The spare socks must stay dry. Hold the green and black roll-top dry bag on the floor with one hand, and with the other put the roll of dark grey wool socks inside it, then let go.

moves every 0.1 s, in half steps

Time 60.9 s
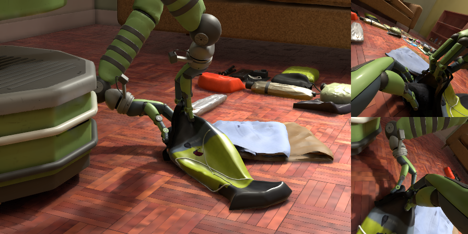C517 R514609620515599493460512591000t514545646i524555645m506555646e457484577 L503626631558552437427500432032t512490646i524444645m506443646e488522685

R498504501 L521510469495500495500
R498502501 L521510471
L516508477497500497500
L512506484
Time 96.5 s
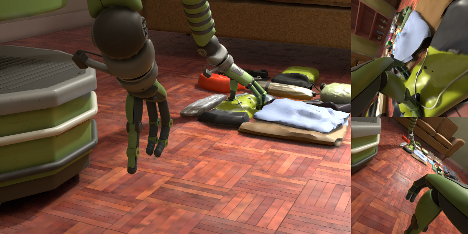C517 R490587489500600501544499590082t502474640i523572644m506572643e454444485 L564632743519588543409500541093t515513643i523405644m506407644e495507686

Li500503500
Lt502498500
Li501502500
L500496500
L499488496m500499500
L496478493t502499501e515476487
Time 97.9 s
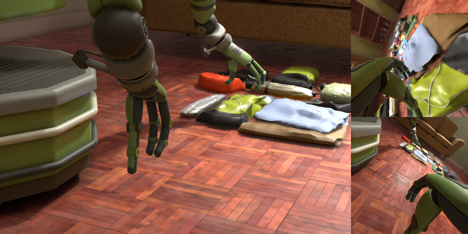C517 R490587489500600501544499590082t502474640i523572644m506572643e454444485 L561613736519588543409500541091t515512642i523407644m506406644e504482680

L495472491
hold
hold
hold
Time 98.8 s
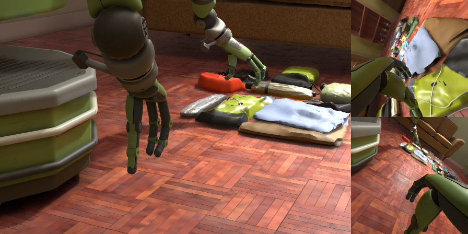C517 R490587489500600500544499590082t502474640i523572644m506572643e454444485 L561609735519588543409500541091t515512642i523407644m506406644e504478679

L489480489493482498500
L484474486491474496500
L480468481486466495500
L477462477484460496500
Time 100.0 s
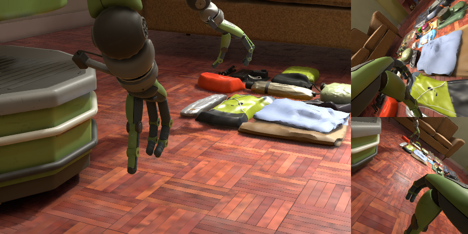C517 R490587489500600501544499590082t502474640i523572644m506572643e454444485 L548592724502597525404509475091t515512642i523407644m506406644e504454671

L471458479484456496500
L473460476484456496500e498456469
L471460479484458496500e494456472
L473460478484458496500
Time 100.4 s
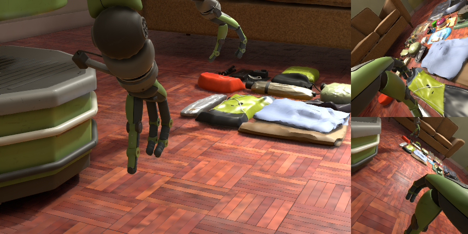C517 R490587489500600501544499590082t502474640i523572644m506572643e454444485 L543586720499599516414507449091t515512642i523407644m506406644e503445667

L471460479484458496500
L471460479484458496500
L471464479484460496500
L477466484486464495500
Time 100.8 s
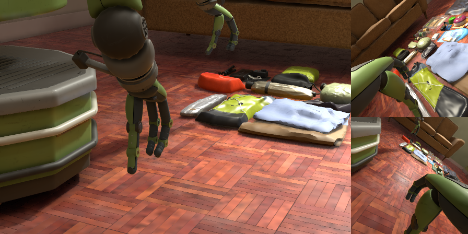C517 R490587489500600501544499590082t502474640i523572644m506572643e454444485 L538579715499600506430503429091t515512642i523407644m506406644e501437664

L482474486489472497500
L487482491493482498500
hold
L498494499498496501500
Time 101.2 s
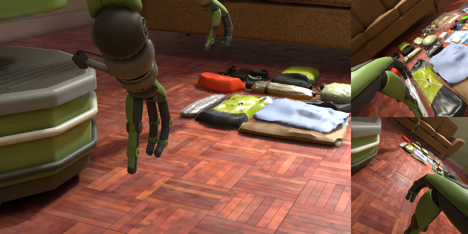C517 R490587489500600501544499590082t502474640i523572644m506572643e454444485 L535576713500600500440501420091t515512642i523407644m506406644e500433662

hold
hold
hold
hold
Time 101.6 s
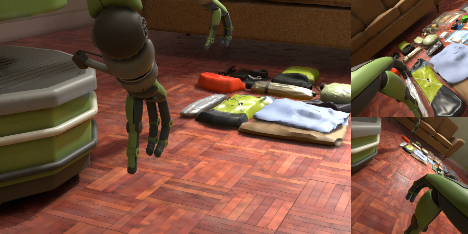C517 R490587489500600501544499590082t502474640i523572644m506572643e454444485 L535576713500600500441500420091t515512642i523407644m506406644e500433662

hold
hold
hold
hold
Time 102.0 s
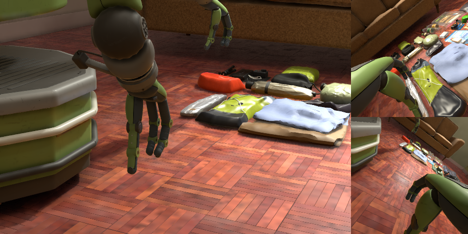C517 R490587489500600501544499590082t502474640i523572644m506572643e454444485 L535576713500600500441500420091t515512642i523407644m506406644e500433662

hold
hold
hold
hold
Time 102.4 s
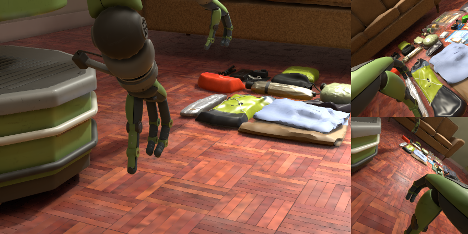C517 R490587489500600501544499590082t502474640i523572644m506572643e454444485 L535576713500600500441500420091t515512642i523407644m506406644e500433662

done
